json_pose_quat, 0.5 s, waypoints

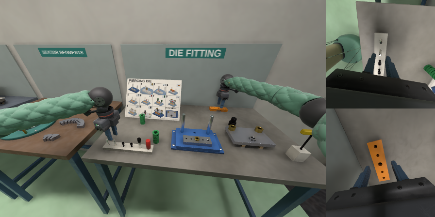R 1032 -325 55, 0 0 -100, -100 -3 0, 60. L 520 335 87, 0 0 -100, 99 -13 0, 28. Base. Camera 152 16 475, 86 14 -49, 16 -99 0
{"right": {"position": [1.032, -0.325, 0.055], "rotation": [0.000, 0.719, -0.695, 0.002], "gripper": 0.060}, "left": {"position": [0.520, 0.335, 0.087], "rotation": [0.001, 0.751, 0.660, -0.001], "gripper": 0.028}, "base": [0.000, 0.000, 0.000]}

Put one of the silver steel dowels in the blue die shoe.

{"right": {"position": [1.032, -0.325, 0.056]}, "left": {"position": [0.519, 0.332, 0.048], "rotation": [0.002, 0.751, 0.660, 0.000]}}
